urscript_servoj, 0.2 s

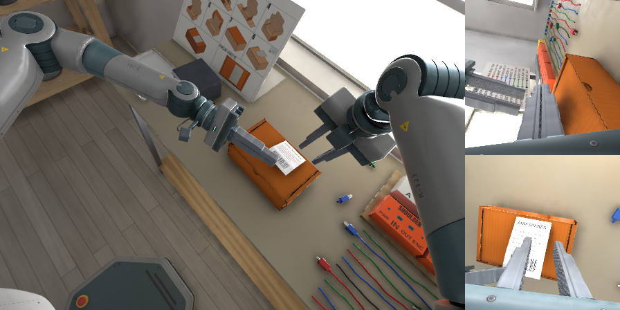R joints 112 17 -100 67 -65 85 50, 725 -54 157, 6 19 -98, -2 -98 -19, 35. L joints 92 45 -102 107 6 12 9, 657 -1 122, 28 -95 -15, -34 5 -94, 0. Torso joints 604. Base. Camera 389 -88 601, 37 29 -88, 74 -67 9
servoj([1.9581, 0.2969, -1.7502, 1.1630, -1.1273, 1.4769, 0.8791]) # right
rq_move(185) # right
servoj([1.6133, 0.7874, -1.7804, 1.8680, 0.1071, 0.2040, 0.1524]) # left
rq_move(254) # left
set_torso([0.604])
set_base([0.000, 0.000, 0.0000])

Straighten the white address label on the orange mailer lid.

servoj([1.9279, 0.1644, -1.8022, 1.0444, -1.1560, 1.5346, 0.8756]) # right
servoj([1.5847, 0.7929, -1.7685, 1.8773, 0.1004, 0.1960, 0.1374]) # left
set_base([0.000, 0.000, -0.0001])
